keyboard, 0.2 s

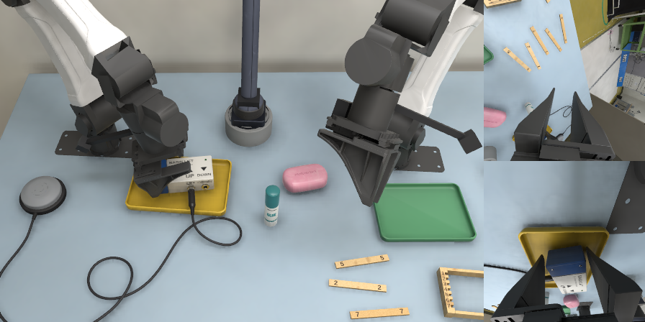R -174 731 576, 25 97 1, -12 2 99, 75. L 181 550 399, -30 78 -55, -50 -62 -60, 33. Camera 1606, 0 76 65, 100 0 0

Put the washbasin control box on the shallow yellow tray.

R> a1 w1
